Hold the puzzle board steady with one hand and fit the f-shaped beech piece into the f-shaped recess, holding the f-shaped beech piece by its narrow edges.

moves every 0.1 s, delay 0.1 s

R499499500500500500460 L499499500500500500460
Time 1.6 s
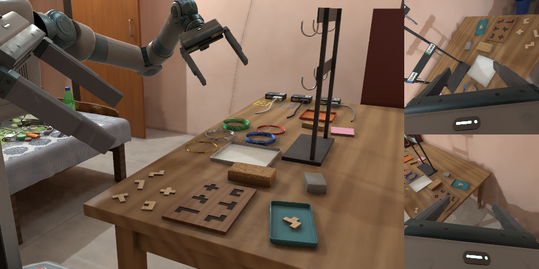C518 R475536367575563520514515402128e373556327 L520544522547564439412539473128e448548621

R502501502500499500460 L499501497500500500460
R508505505500498500460 L499504491500500501460
R519514512499495499460 L499512480499501503460
R532523520498492499475 L499519466498502505461
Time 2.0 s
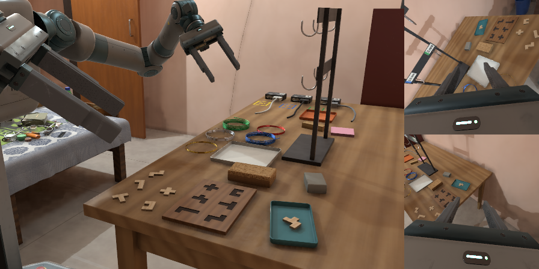C518 R478538369574563522516515402048e375557328 L520546520546564439412538473048e449549620

R542531527498490498500 L499526456497502506500
R547534530497489498500 L499528450497502506500
R548535531497488498500 L499530449497502507500
R548535532497488498500 L498529448497502507500
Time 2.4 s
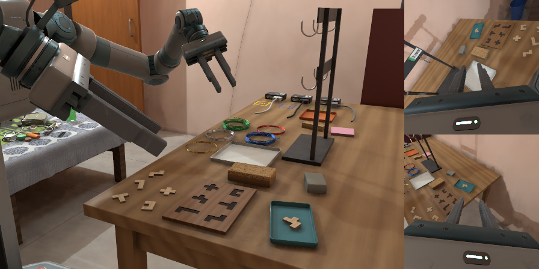C518 R492549378572563529528512405045e385564335 L520555505540565436408531474034e458558609

R549535532497488498500 L498529448497502507500
R549536532498488498500 L498529448497502507500
R550535531498488498500 L499530448497502507500
R549536531498489498500 L499530448497502507500
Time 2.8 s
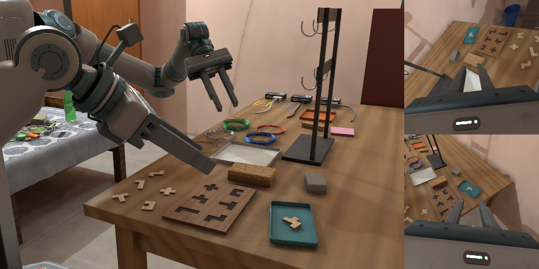C518 R509561388568563538541509409045e397569344 L521565488533566433406522476034e465567595

R549536531497489497500 L499530449497502506500
R549536531497489497500 L498530449497502506500e509528454
R549535531497488497500 L498531449497502507500
R549536531497488498500 L499532450497502507500
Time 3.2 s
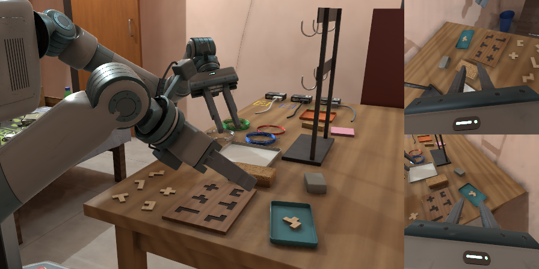C518 R525573398564562545553506415045e408571354 L521575471526566430404514477034e468576581

R548538530497488498500e539501539 L499533450497502507500
R546540530497489498500 L499534452497502506500
R543539528497489498500 L499534455497502506500
R538538525498490498500 L498533460498502506500
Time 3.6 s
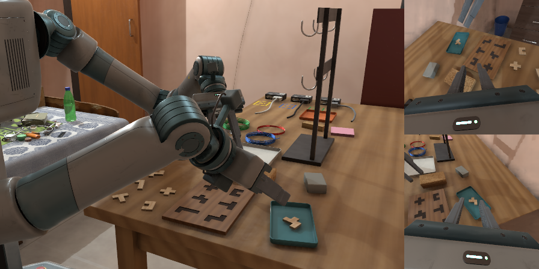C518 R540586408558563551564503424045e420571366 L521587455519566427402505480034e469583568

R530530519498492498500 L499527469498501505500
R520523513 L499520478
R512513508499497499500 L499512487499500502500
L498505493
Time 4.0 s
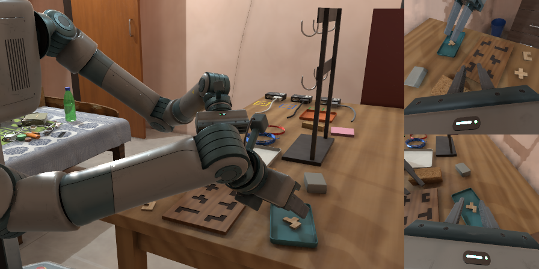C518 R549595414555563555570501429045e428568374 L521595447515565426402500481034e469587561

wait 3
L499499500
hold
hold
R498498499 L498498500
hold
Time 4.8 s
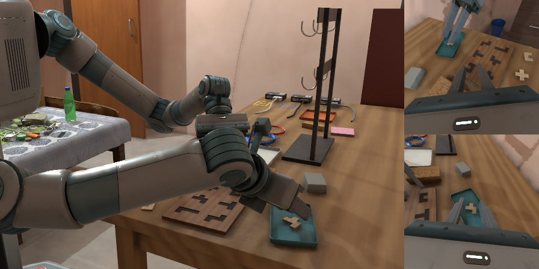C518 R549595414555563555571500429045e428568375 L521595446514565426402500481034e468587560

hold
R498498500
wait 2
R499499500
R499502500 L500503500
R499506500499500499500 L500507500500501499500
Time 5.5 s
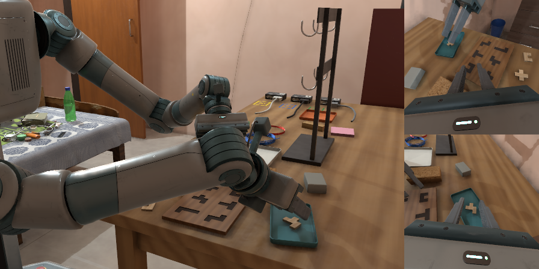C518 R549595414555563555571500429045e428568375 L521595446515565426402500481034e468587560

R499508500 L500511500
R499508500 L499511500
R499506499 L499509500
R499504500 L499506500
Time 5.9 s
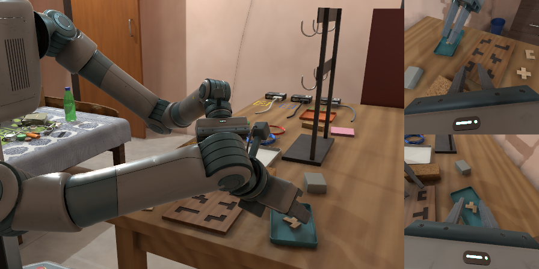C518 R549598414555563555571499429045e428569375 L521599446514565425402500482034e467588561

R499502500
R499501500
hold
hold
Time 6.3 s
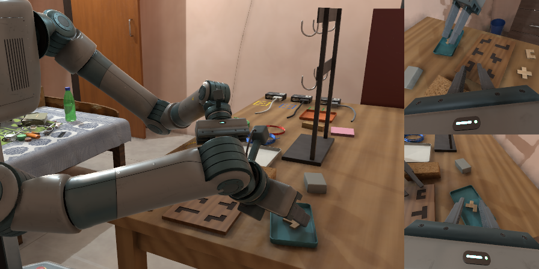C518 R549599414555563555571499429045e428570375 L521599446514564425402501482034e467589561

L499505500
hold
R499499500500500500460
R499499500500500500460
R499499500500500500460
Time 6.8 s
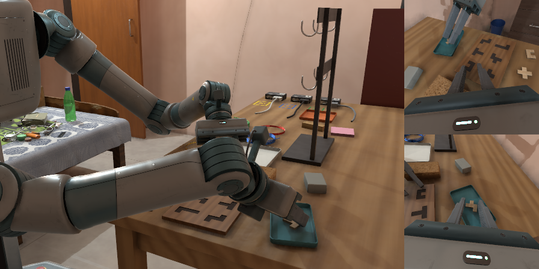C518 R549599414555563555571499429035e428570375 L521599446514564425402500482034e467589561

hold
R499495500
R498488500500499500500
R490481505500497500500
R474477513500494500500
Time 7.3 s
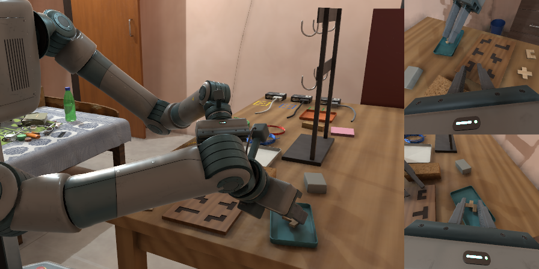C518 R548596414555563555571499430035e428569374 L521599446514564425402500482034e467589561

R459479521500491500500
R447486527501488500500e477518486
R442492529501487500500e475521488
R440497531501487501500
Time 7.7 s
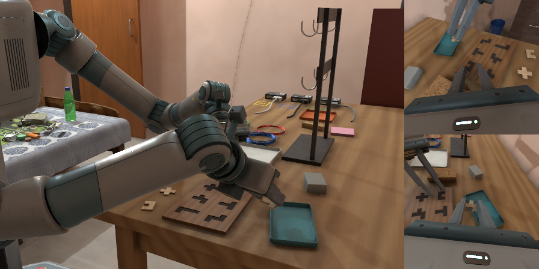C518 R534591421549563560578499438035e420574369 L521599446514564425402500482034e467589561

R439499531501487501500
R439501531500486501500
R442505530500487500500
R447510527501488501500
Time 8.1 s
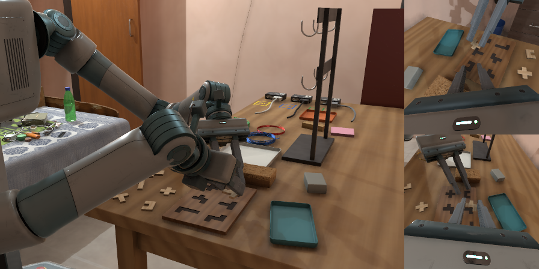C518 R515591431540563566586499449035e411580365 L521599446514564425402500482034e467588561

R458514522501490501500
R471514515501492501500
R483512509
hold
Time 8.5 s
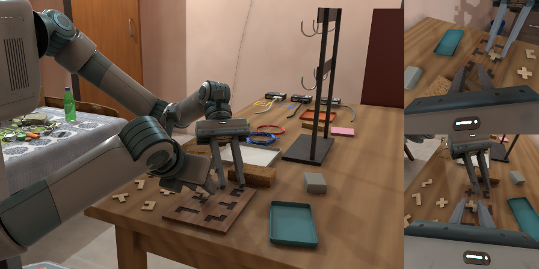C518 R504595437533563570590500457035e406584364 L521599446514564425402500482034e467588561

R496503502500499500500
hold
hold
hold
hold
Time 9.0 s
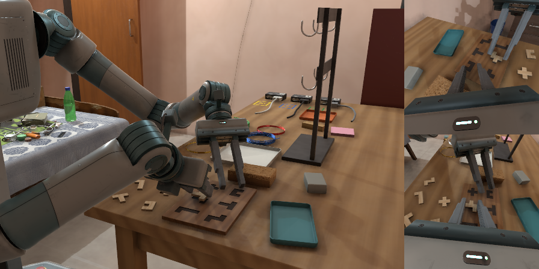C518 R503597437533563571591500458035e406584364 L521599446514564425402500482034e467588561

hold
hold
R500500500
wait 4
R500500500
R500502500
R500503500
R500504500
R499503500
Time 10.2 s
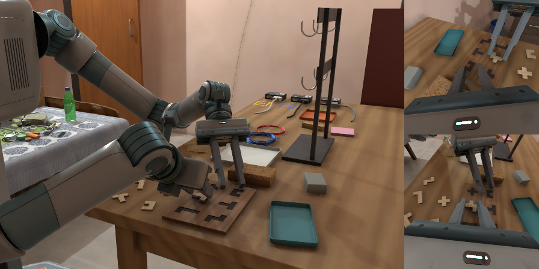C518 R503597437533563571591500458035e405585364 L521599446514564425402500482034e467588561

R499503500
hold
hold
hold
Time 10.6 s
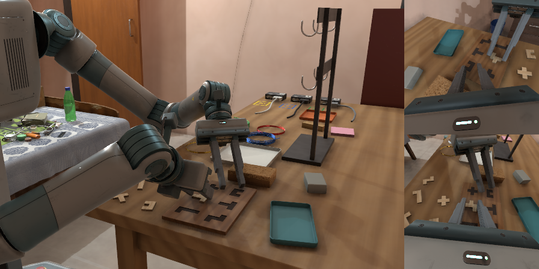C518 R503598437533562571591499458035e405585364 L521599446514564425402500482034e467588561

R499501499
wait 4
R499500498
R498500498
hold
R498500499
hold
R499500499
hold
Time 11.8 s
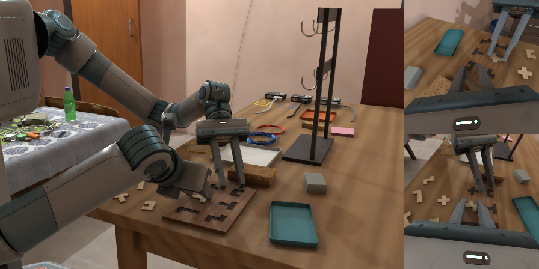C518 R503598437533563571591500458035e405585364 L521599446514564425402500482034e467588561

hold
R499500499500500500513
hold
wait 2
R500498501
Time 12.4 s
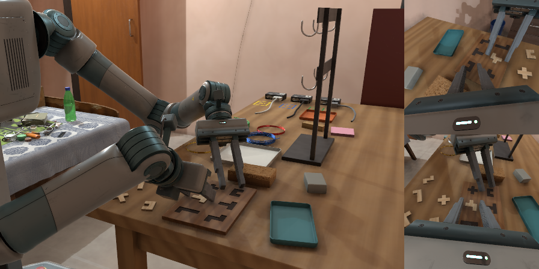C518 R503598437533563571591500458048e405585364 L521599446514564425402500482034e467588561

R500493500
R499486499
R497472495 L499499500
R494461489 L499492501
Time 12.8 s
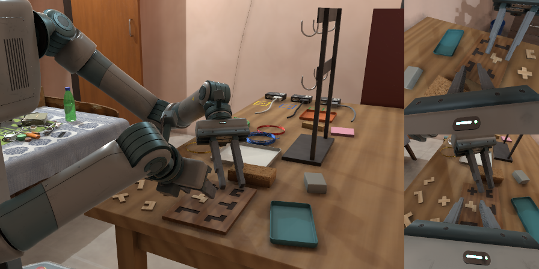C518 R503595436533563571591500458048e406584363 L521599446514564425402500482034e467588561

R490456480 L498477506
R486456473 L497461512
R484459472 L495453522e511483512
R485464473 L493455529
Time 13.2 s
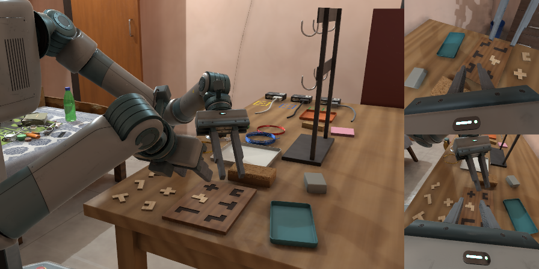C518 R499581429533563570591499458048e405577356 L521589449515565425402501481034e470584563

R488474479 L493460531
R492481485 L494465530
L495474523
L496482517
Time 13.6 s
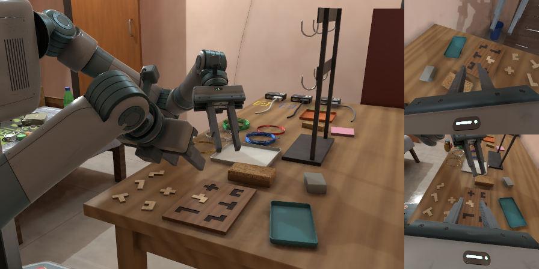C518 R496574423533563571591500458048e404573352 L519578459515565426402501481034e471579570

L497489509
hold
R499499500
hold
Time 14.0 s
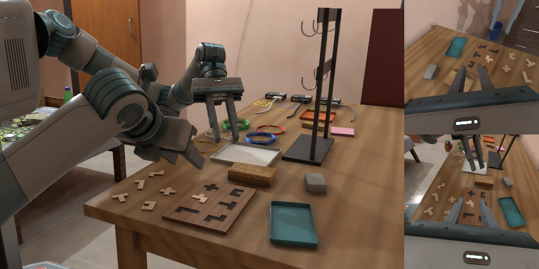C518 R496573423533563571591500458048e404573352 L518575461514565426402501481034e472578572

hold
R499499500
hold
hold
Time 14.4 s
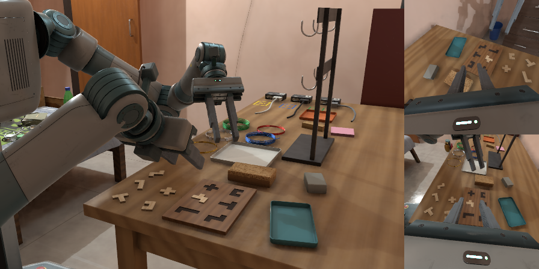C518 R496573423533563571591500458048e404573352 L518575461514565426402501482034e472578572

hold
hold
hold
hold
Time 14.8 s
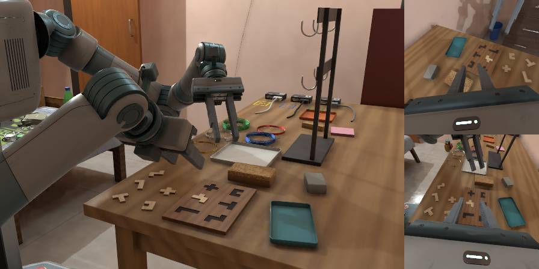C518 R496573423533563571591500458048e404573352 L518575461514565426402501482034e472578572

done
